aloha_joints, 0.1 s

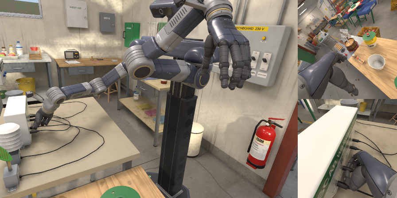R joints 30 55 -63 62 12 -86 136, 658 -308 39, 54 11 -84, -17 -96 -24, 1, tips 17 35 105, 19 57 108, 7 45 62, -10 43 56, -22 42 51. L joints -5 106 36 95 -87 -111 -34, 359 449 459, 4 1 -100, -52 -85 -3, 96, tips 15 12 123, 21 -106 124, 4 -106 125, -13 -107 122, -28 -104 102. Torso joints 607. Base. Camera 760 667 555, -62 -69 -36, -76 65 7
[-0.085, 1.855, 0.636, 1.656, -1.526, -1.929, -0.586, 1.00, 0.015, 0.012, 0.123, 0.021, -0.106, 0.124, 0.004, -0.106, 0.125, -0.013, -0.107, 0.122, -0.028, -0.104, 0.102, 0.520, 0.969, -1.101, 1.083, 0.215, -1.503, 2.375, 0.01, 0.017, 0.035, 0.105, 0.019, 0.057, 0.108, 0.007, 0.045, 0.062, -0.010, 0.043, 0.056, -0.022, 0.042, 0.051, 0.607, 0.000, 0.000, 0.000]

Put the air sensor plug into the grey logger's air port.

[-0.085, 1.855, 0.636, 1.655, -1.526, -1.929, -0.586, 1.00, 0.015, 0.012, 0.123, 0.021, -0.106, 0.124, 0.004, -0.106, 0.125, -0.013, -0.107, 0.122, -0.028, -0.104, 0.102, 0.518, 0.969, -1.101, 1.079, 0.216, -1.500, 2.374, 0.00, 0.017, 0.034, 0.105, 0.018, 0.057, 0.108, 0.007, 0.045, 0.062, -0.010, 0.043, 0.056, -0.022, 0.042, 0.051, 0.607, 0.000, 0.000, 0.000]
